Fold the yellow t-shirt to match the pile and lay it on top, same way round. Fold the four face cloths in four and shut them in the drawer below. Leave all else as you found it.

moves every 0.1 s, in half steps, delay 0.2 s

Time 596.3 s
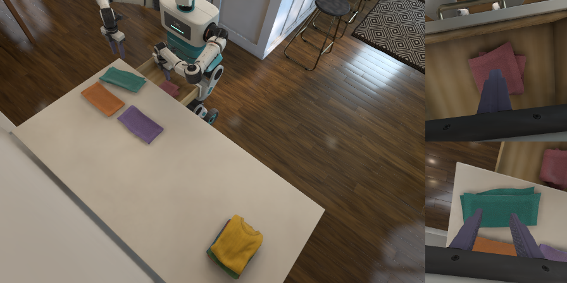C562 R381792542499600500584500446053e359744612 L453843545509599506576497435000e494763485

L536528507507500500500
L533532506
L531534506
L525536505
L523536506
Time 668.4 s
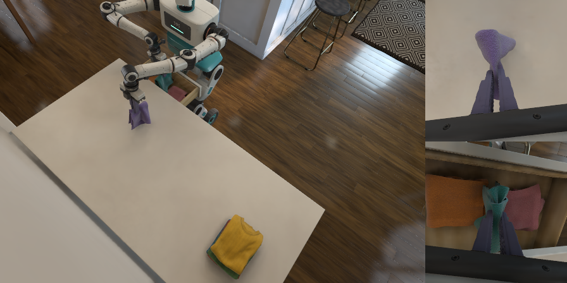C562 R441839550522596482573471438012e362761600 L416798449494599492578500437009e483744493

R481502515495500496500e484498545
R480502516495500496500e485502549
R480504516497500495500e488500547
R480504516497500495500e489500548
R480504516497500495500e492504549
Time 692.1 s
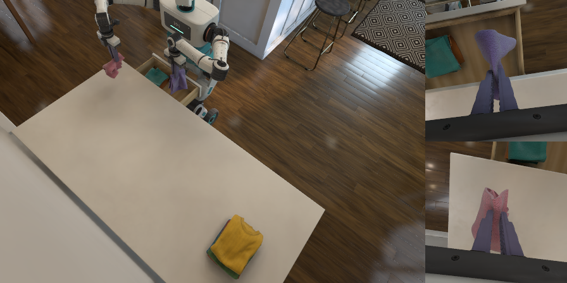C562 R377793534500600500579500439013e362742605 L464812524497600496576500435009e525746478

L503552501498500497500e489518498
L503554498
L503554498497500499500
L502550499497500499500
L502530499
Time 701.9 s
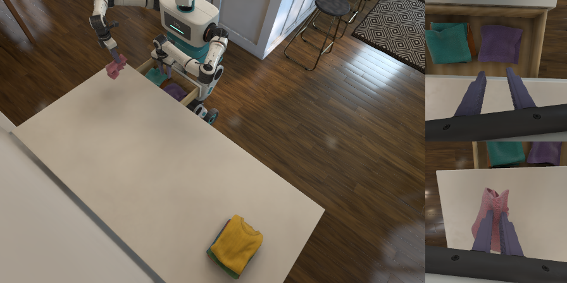C562 R382790529514599505561495421013e365741597 L450810525503600505589499455040e511751479

R514494485505520489500 L506464474504480499500
R515492487505520489500 L508464473504480499500
R515492487507522488500 L508464473506480498500
R514494485507522488500 L508466473506480498500
R514494485507520488500 L506466474504482499500
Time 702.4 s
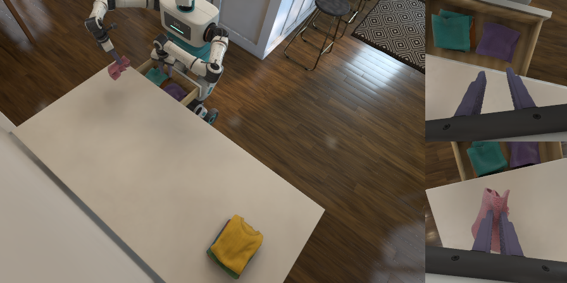C562 R386788525526596507545495411013e368742592 L452800517502599511596501473040e518748479

R514492485507520488500 L506464474504480499500e518480502
R514492485507520488500 L508464473506480498500
R514492485505520489500 L508464473506480498500
R514492485505520489500 L505464472504480499500
R514492485507520488500 L502466474504480499500
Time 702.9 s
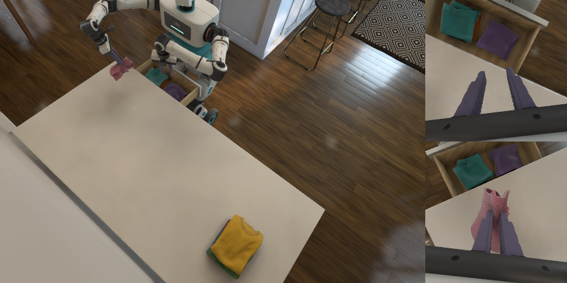C562 R390786520539592507524497403012e370743588 L454789509500598518600501494040e524745479

R517492486507520488500 L500468476506480498500e511476505
R516492484502520489500 L496470476506482501500e514470507
R514490485498518487500 L491468480507482503500e511478505
R514488485495518486500 L488470482508482504500
R516488484494518485500 L485472481508482504500
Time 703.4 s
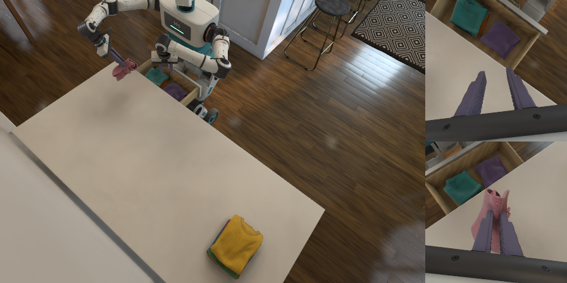C562 R395784516550586502506499400012e370744587 L454780503496597523599501513040e527739480

R516490484494516485500 L485472481508482504500
R516490484497516485500 L483472482508484504500
R518488483497516485500 L483472482506484505500
R518488483495516486500 L483472482505482504500
R514488485495518486500 L483472482507482503500
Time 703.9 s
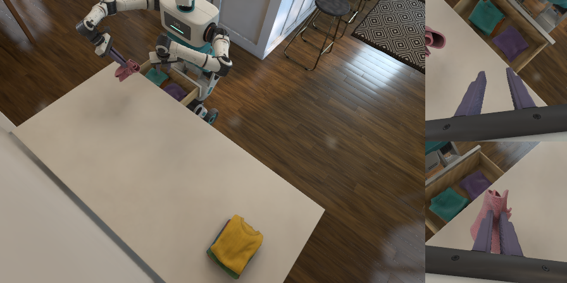C562 R399781512560579491492495400012e367747591 L450773498489595529596503528040e527738480

R517488486495518486500 L483474482508482504500
R517488486495516486500 L485474481508482504500
R516488484495516486500 L485472481508482504500
R516488484494518485500 L483472482508482504500
R516488484494518485500 L483472482508482504500
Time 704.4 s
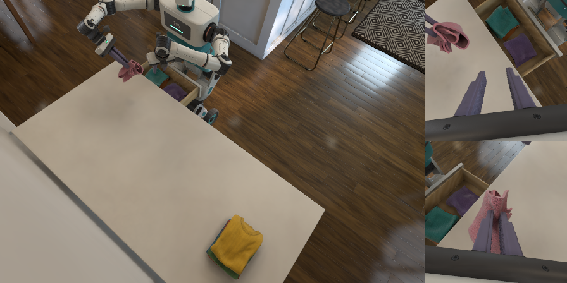C562 R404778508567571478476493403012e364750596 L445765493480592533590504544040e525736481

R516490484497516485500 L483472482506482505500
R516488484497516485500 L483472482506482505500
R516488484495516486500 L483472482508482504500
R516488484495518486500e491506518 L483472482508482504500
R516488484495518486500e491506526 L483472482508482504500
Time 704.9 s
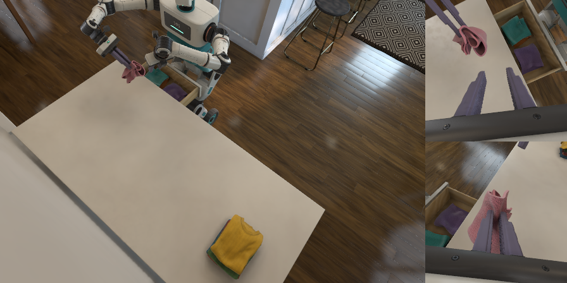C562 R408774504572559463458494409012e361754601 L440756488469588536579503561040e524734481

R517488486495516486500 L485472481508482504500e496488505
R516490484495516486500 L483472482508482504500
R516488484495516486500 L483472482506482505500
R516490484497518485500 L482474481506482505500
R515488487495516486500 L485474481508484504500
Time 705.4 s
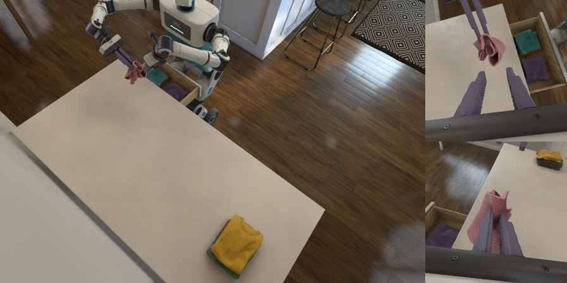C562 R413771500572549451446497416012e359756606 L436749483461585536569501572040e522731483

R510492493496510491500 L490484490504490502500
hold
hold
hold
hold
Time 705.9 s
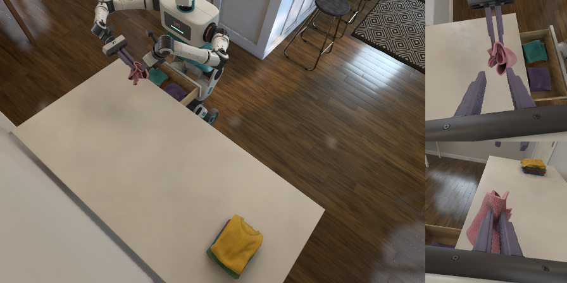C562 R415770497571542443438500422011e359758609 L433745480455582535562500579040e521730483

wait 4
L492506503505504504480
L486512507508508509500
L481516508510512510500
L481514508510512510500
L481514508510510510500
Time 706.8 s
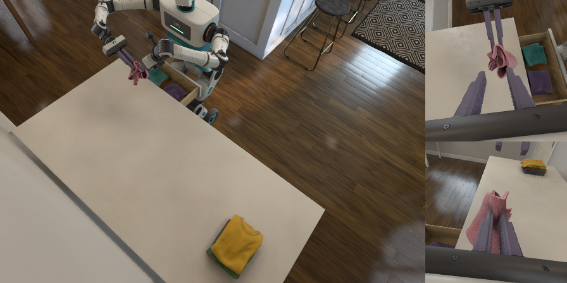C562 R415770497571542443438500422011e359758608 L431747481453578542566500575023e520733482

L481514508510510510500
L481516508510510510500
L481516508510510510500
L482514510511512509500
L484514508508510509500
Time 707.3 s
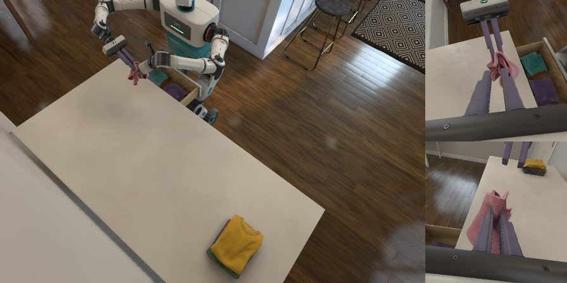C562 R415770497571542443438500422011e359758608 L426751484451569553573500568020e517739480

L487514509506506505500
L490512510
L490512510
L491510511
L491510511
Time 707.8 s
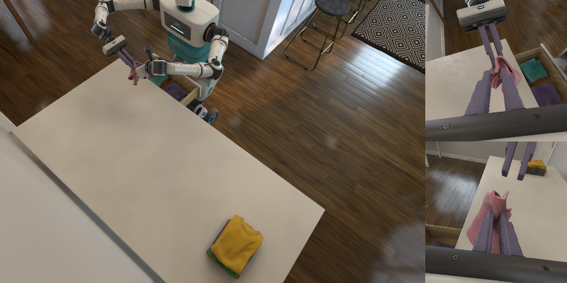C562 R415770497571542443438500422011e359758608 L422755486451564559577500564020e515743480

L491512508
L495508506
hold
hold
hold
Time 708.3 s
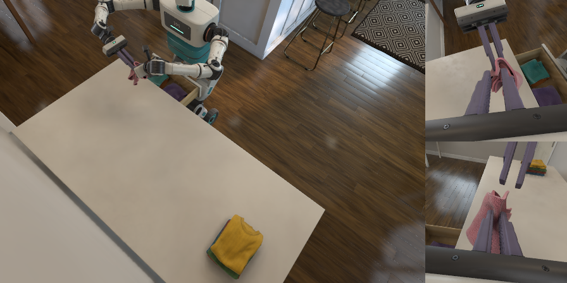C562 R415770497571542443438500422011e359758608 L420757488451564559577500564020e515744480

R499500498 L498504504
L493508507
R500500500 L492512510
L492510510
L494510509
L492510510
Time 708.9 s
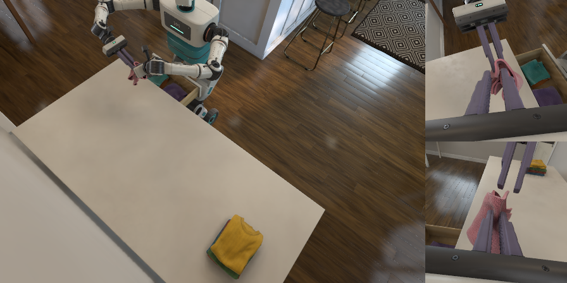C562 R415770497571542443438500422011e359758608 L419759490451564559577500564020e515746479

L492510510
L492510510
L492512510498500501500
L492510510
hold
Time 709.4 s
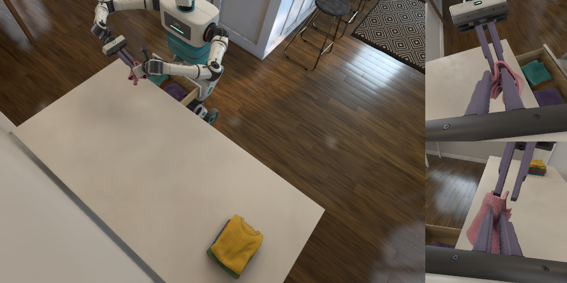C562 R415770497571542443438500422011e359758608 L417762493451564559577500564020e515747479

hold
L500500500500500500480
hold
hold
hold
L498500497500500500500
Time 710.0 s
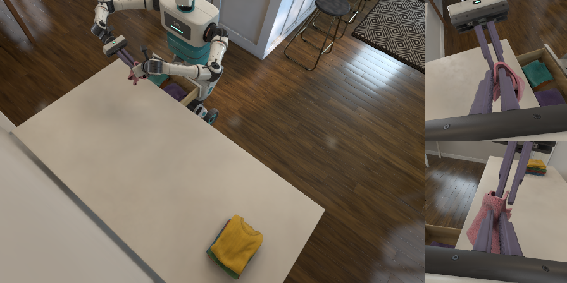C562 R415770497571542443437500422012e359758608 L416763494451564559577500564003e515748479

hold
hold
hold
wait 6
R504500502501498502520
hold
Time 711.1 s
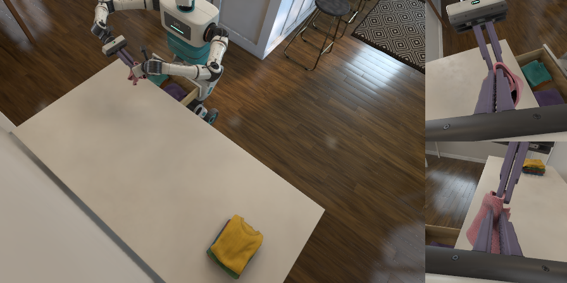C562 R415770497571542443437500422012e359758608 L416763494451564559577500564003e514748479

hold
R502500503502498499500
R499500503
R493498504500498500500
R487494509
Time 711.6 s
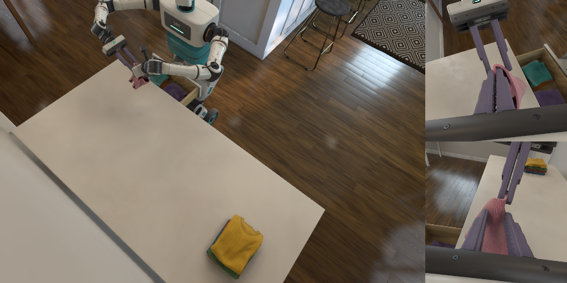C562 R415769498571542444438500421032e359758608 L416763493451564559577500564003e514748479

R481488515
R476486519
R475486520
R473488521 L500498500500498500500
R474490522500500500508 L502494499
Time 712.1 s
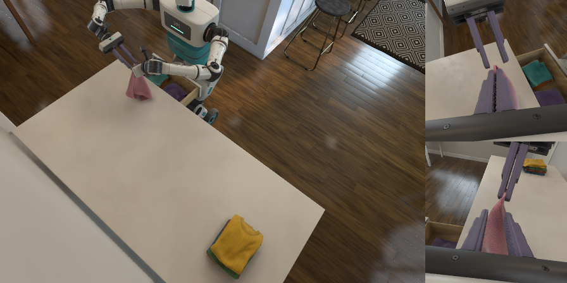C562 R409766502572542445439500421032e358757612 L416763494451564559577500564003e514747479

R474496522499500498500 L503488498496498498500
R474504522497500495500 L503482498493498493500
R471510522496500493500 L503478498492498491500
R471512522496498493500 L505476497492496491500
R474512522496498493500 L507476496492496491500
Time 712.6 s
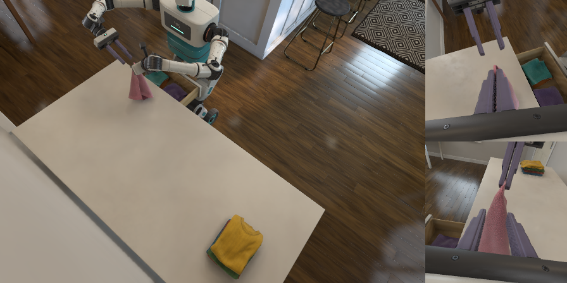C562 R401767508573538443439500421040e356760618 L417758493453570554575500566003e513743480

R474512522496500493500 L504474495491498494500
R473512521496500493500 L505474497493498493500
R476516519496500493500 L505476497492496491500
R483518514497500495500 L504476495492496491500
R488518511498500497500 L505474497493496493500
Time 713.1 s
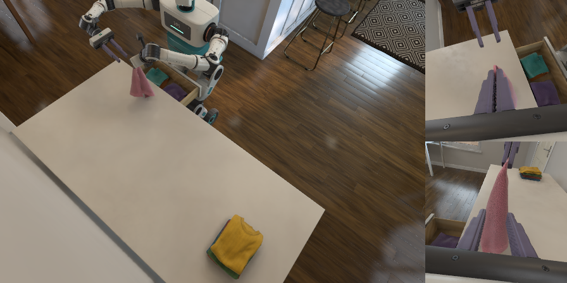C562 R394770514575531442439500421040e356765625 L418751492457577547573500568003e510736483

R492520506 L505476497493496493500
R493522504499500498500 L505476497490496492500
R493524504498500497500 L504474495490498492500
R493524504 L504474495492496491500
R493522504499500498500 L505476497492496491500
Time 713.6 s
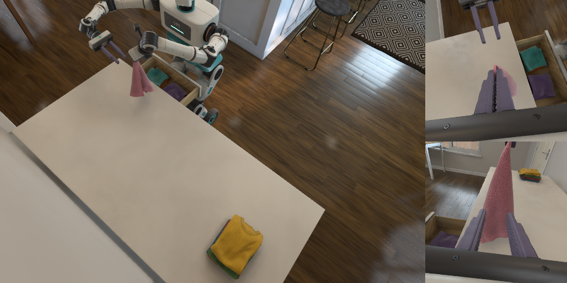C562 R392776516576529442439500421040e356769628 L420745491461583540571500570003e506728487

R493522504499500498500 L505476497493496493500
R493522504496500498500 L504476495493496493500
R493522504 L504476495492496491500
R493522504499500498500 L505474497492498491500
R496520505499500498500 L505476497491498494500
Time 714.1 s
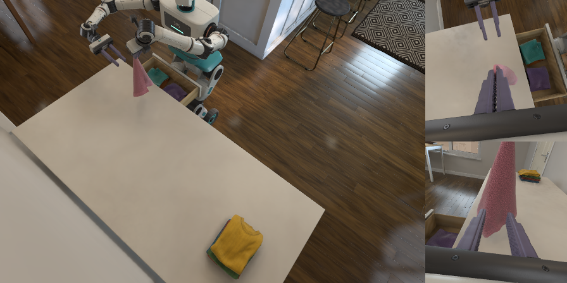C562 R390782517576526441439500421040e357773629 L421738489466588532569500573003e501721493

R498512504499500498500 L503486498495498496500
R500504500
hold
hold
hold
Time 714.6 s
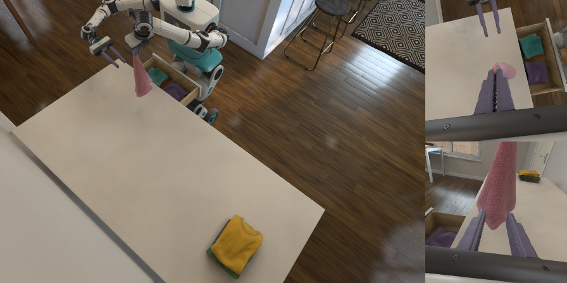C562 R390785517577525441439500421040e357774630 L422735489469591528568500573003e498717497

hold
hold
hold
hold
hold
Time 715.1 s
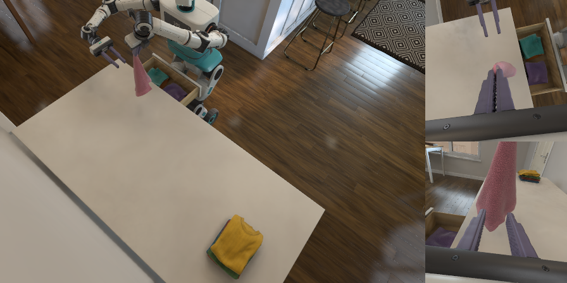C562 R390785517577525441439500421040e357774630 L422735489469591529568500573003e498717496

hold
hold
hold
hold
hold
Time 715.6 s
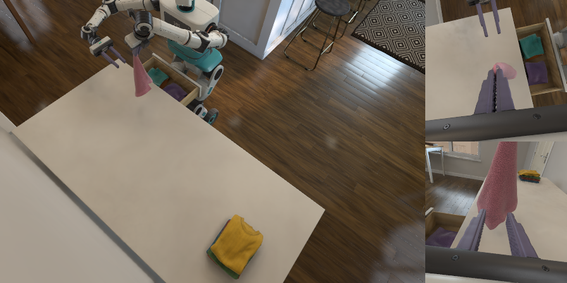C562 R390785517577525441439500421040e357774630 L422735489469591529568500573003e498717496

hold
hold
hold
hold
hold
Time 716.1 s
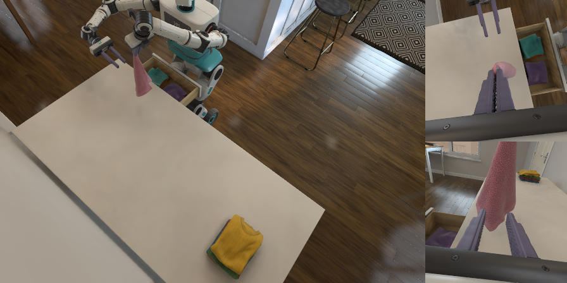C562 R390785517577525441439500421040e357774630 L422735489469591529568500573003e498717496

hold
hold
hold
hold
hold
